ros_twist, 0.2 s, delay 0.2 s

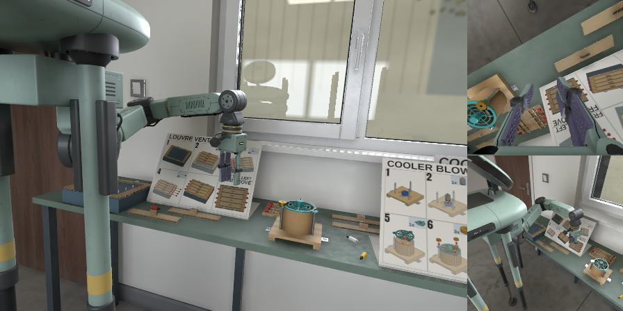R 540 -260 896, 8 -1 -100, 45 89 3, 42. Base. Camera -302 -538 1114, 94 30 -16, 32 -95 6

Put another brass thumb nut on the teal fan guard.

twist: {linear: {x: 0.014, y: 0.236, z: -0.018}, angular: {x: -0.16, y: -0.24, z: 0.75}}
gripper: {position: 0.042}
cmd_vel: {linear: {x: 0.000, y: 0.000}, angular: {z: 0.00}}
